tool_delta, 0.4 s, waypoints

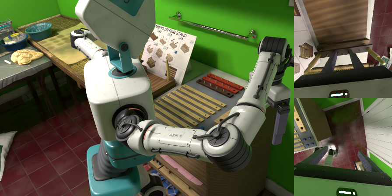R 283 604 671, 0 100 0, 24 0 -97, 128. L -236 813 1595, -8 99 11, -76 0 -65, 51. Base. Camera 923, -7 56 83, 99 13 0

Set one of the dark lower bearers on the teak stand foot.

R500500501 L501500505499499500512 B500500500
